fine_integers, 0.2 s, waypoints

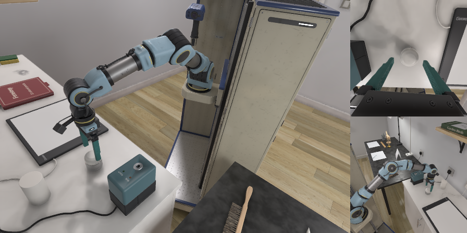R 773 -418 89, 0 0 -100, -50 -87 0, 80. Camera 1217 -33 671, -78 -16 -60, -26 96 9
77307,-41835,8877,-30322,8053,-41,8000

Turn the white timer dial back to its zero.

77271,-41939,8864,-30315,8047,-44,8000
